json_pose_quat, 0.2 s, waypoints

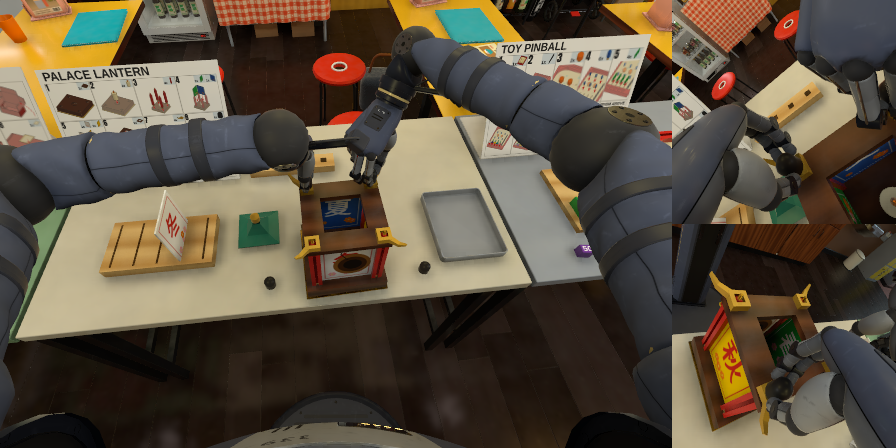R 560 -71 217, 0 1 -100, -77 64 1, 17, tips 15 31 124, 23 63 125, 6 63 125, -10 42 56, -22 42 51. L 542 58 219, 0 -2 -100, -100 -6 0, 18, tips 15 -31 124, 24 -64 125, 6 -64 125, -10 -43 55, -22 -42 50. Base. Head 0 56. Camera 122 0 692, 56 0 -83, 0 -100 0
{"right": {"position": [0.560, -0.071, 0.217], "rotation": [0.003, -0.425, 0.905, 0.006], "gripper": 0.017, "thumb": [0.015, 0.031, 0.124], "index": [0.023, 0.063, 0.125], "middle": [0.006, 0.063, 0.125], "ring": [-0.010, 0.042, 0.056], "little": [-0.022, 0.042, 0.051]}, "left": {"position": [0.542, 0.058, 0.219], "rotation": [0.005, 0.729, -0.685, 0.006], "gripper": 0.018, "thumb": [0.015, -0.031, 0.124], "index": [0.024, -0.064, 0.125], "middle": [0.006, -0.064, 0.125], "ring": [-0.010, -0.043, 0.055], "little": [-0.022, -0.042, 0.050]}, "base": [0.000, 0.000, 0.000], "head": [-0.002, 0.978]}

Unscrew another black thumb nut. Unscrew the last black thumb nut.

{"right": {"rotation": [-0.001, -0.537, 0.843, 0.000], "gripper": 0.003, "thumb": [0.015, 0.033, 0.123], "index": [0.023, 0.062, 0.125], "middle": [0.006, 0.063, 0.124]}, "left": {"position": [0.542, 0.059, 0.219], "rotation": [-0.001, 0.812, -0.583, 0.002], "gripper": 0.003, "thumb": [0.015, -0.033, 0.123], "middle": [0.006, -0.063, 0.125], "ring": [-0.010, -0.042, 0.056], "little": [-0.021, -0.042, 0.051]}}
